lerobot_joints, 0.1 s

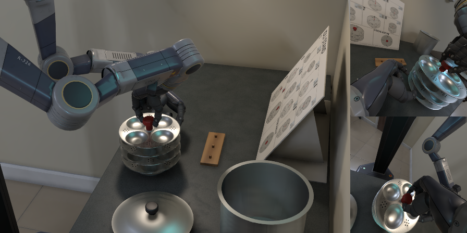R joints -8 59 -61 47 84 -99 -107, 414 75 150, 0 0 -100, -92 39 -1, 15, tips 14 25 124, 16 66 125, 7 45 63, -10 43 56, -22 41 51. L joints 16 8 18 66 64 -85 -35, 432 168 64, -15 -85 -50, -98 17 0, 32, tips 15 -15 124, 15 -79 125, 6 -44 73, -10 -41 65, -22 -39 58. Torso joints 680. Base. Camera 719 -976 884, -18 81 -55, 98 20 -3
{"right_j1.pos": -8.4, "right_j2.pos": 59.4, "right_j3.pos": -61.5, "right_j4.pos": 47.0, "right_j5.pos": 84.1, "right_j6.pos": -98.9, "right_j7.pos": -106.9, "right_grip.pos": 16, "right_thumb_x.pos": 13.7, "right_thumb_y.pos": 25.2, "right_thumb_z.pos": 124.0, "right_index_x.pos": 15.6, "right_index_y.pos": 65.8, "right_index_z.pos": 125.4, "right_middle_x.pos": 6.9, "right_middle_y.pos": 45.1, "right_middle_z.pos": 63.2, "right_ring_x.pos": -10.3, "right_ring_y.pos": 43.3, "right_ring_z.pos": 55.6, "right_little_x.pos": -21.8, "right_little_y.pos": 41.3, "right_little_z.pos": 51.1, "left_j1.pos": 15.5, "left_j2.pos": 8.3, "left_j3.pos": 18.4, "left_j4.pos": 65.7, "left_j5.pos": 64.2, "left_j6.pos": -85.4, "left_j7.pos": -35.0, "left_grip.pos": 33, "left_thumb_x.pos": 14.8, "left_thumb_y.pos": -14.7, "left_thumb_z.pos": 123.9, "left_index_x.pos": 14.5, "left_index_y.pos": -79.4, "left_index_z.pos": 124.9, "left_middle_x.pos": 6.4, "left_middle_y.pos": -43.8, "left_middle_z.pos": 72.9, "left_ring_x.pos": -9.6, "left_ring_y.pos": -40.6, "left_ring_z.pos": 64.8, "left_little_x.pos": -21.5, "left_little_y.pos": -39.5, "left_little_z.pos": 58.3, "t1.pos": 679.6, "forward.pos": 0.0, "left.pos": 0.0, "turn_left.pos": 0.0}

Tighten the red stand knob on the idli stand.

{"right_j1.pos": -1.1, "right_j2.pos": 54.6, "right_j3.pos": -61.3, "right_j4.pos": 57.2, "right_j5.pos": 82.3, "right_j6.pos": -90.6, "right_j7.pos": -89.2, "right_grip.pos": 0, "right_thumb_x.pos": 15.5, "right_thumb_y.pos": 41.9, "right_thumb_z.pos": 120.0, "right_index_x.pos": 17.2, "right_index_y.pos": 49.2, "right_index_z.pos": 120.5, "right_middle_x.pos": 6.9, "right_middle_y.pos": 45.2, "right_middle_z.pos": 63.2, "right_ring_x.pos": -10.6, "right_ring_y.pos": 43.7, "right_ring_z.pos": 55.3, "right_little_x.pos": -21.3, "right_little_y.pos": 41.3, "right_little_z.pos": 51.2, "left_j1.pos": 16.8, "left_j2.pos": 9.7, "left_j3.pos": 19.0, "left_j4.pos": 64.5, "left_j5.pos": 63.2, "left_j6.pos": -86.8, "left_j7.pos": -35.5, "left_grip.pos": 35, "left_thumb_x.pos": 14.6, "left_thumb_y.pos": -13.1, "left_thumb_z.pos": 123.9, "left_index_x.pos": 14.5, "left_index_y.pos": -80.4, "left_index_z.pos": 124.9, "left_middle_x.pos": 6.4, "left_middle_y.pos": -43.8, "left_middle_z.pos": 74.6, "left_ring_x.pos": -9.6, "left_ring_y.pos": -40.6, "left_ring_z.pos": 66.4, "left_little_x.pos": -21.5, "left_little_y.pos": -39.7, "left_little_z.pos": 59.0, "t1.pos": 679.0, "forward.pos": 0.1, "left.pos": 0.0, "turn_left.pos": 0.0}
